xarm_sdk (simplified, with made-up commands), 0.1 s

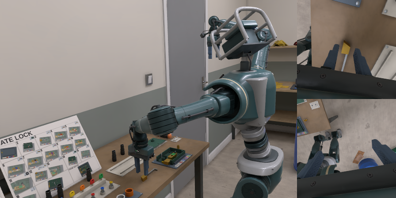R 311 -358 504, 0 0 -100, 0 -100 0, 110. L 368 359 43, 0 0 -100, 100 0 0, 34. Base. Camera -288 1181 595, 58 -79 -21, -81 -58 -5
right.set_servo_cartesian([311.3, -358.1, 504.5, -180.0, 0.0, 0.0])
right.set_gripper_position(850)
left.set_servo_cartesian([368.1, 359.0, 43.0, 179.7, 0.2, 90.2])
left.set_gripper_position(263)
base.move(0.0, 0.0, 0.0)

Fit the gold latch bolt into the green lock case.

right.set_servo_cartesian([311.2, -358.2, 504.5, -180.0, 0.0, 0.0])
left.set_servo_cartesian([368.1, 359.0, 32.0, 179.8, 0.2, 90.2])
base.move(0.1, 0.0, 0.0)
